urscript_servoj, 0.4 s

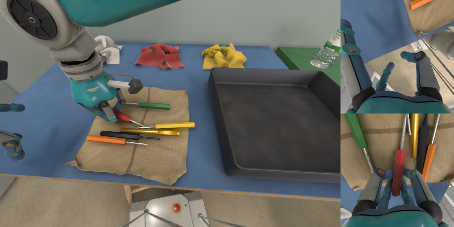R joints 75 -4 -86 63 75 -75 -33, 369 106 16, -2 0 -100, -44 90 1, 0, tips 0 -5 120, 6 0 121, 0 4 127, -5 0 125. L joints 57 65 -82 141 -117 78 8, 259 238 78, 0 -1 -100, 13 -99 0, 24, tips 0 19 123, 96 0 108, 0 -19 124, -96 0 109. Torso joints 491. Base. Head -9 52. Camera 151 -11 277, 61 -9 -79, -15 -99 0
servoj([1.3121, -0.0679, -1.4940, 1.1053, 1.3177, -1.3142, -0.5712]) # right
rq_move(255) # right
set_thumb([0.000, -0.005, 0.120]) # right
set_index([0.006, 0.000, 0.121]) # right
set_middle([0.000, 0.004, 0.127]) # right
set_ring([-0.005, 0.000, 0.125]) # right
servoj([1.0010, 1.1404, -1.4372, 2.4654, -2.0503, 1.3676, 0.1390]) # left
rq_move(206) # left
set_thumb([0.000, 0.019, 0.123]) # left
set_index([0.096, 0.000, 0.108]) # left
set_middle([0.000, -0.019, 0.124]) # left
set_ring([-0.096, 0.000, 0.109]) # left
set_torso([0.491])
set_base([0.000, 0.000, 0.0000])
set_head([-0.1503, 0.9021])

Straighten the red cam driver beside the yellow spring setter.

servoj([1.3116, -0.0683, -1.4947, 1.1041, 1.3172, -1.3136, -0.5714]) # right
rq_move(184) # right
set_thumb([0.000, -0.024, 0.123]) # right
set_index([0.023, 0.000, 0.123]) # right
set_middle([0.000, 0.025, 0.124]) # right
set_ring([-0.024, 0.000, 0.123]) # right
set_middle([0.000, -0.018, 0.124]) # left
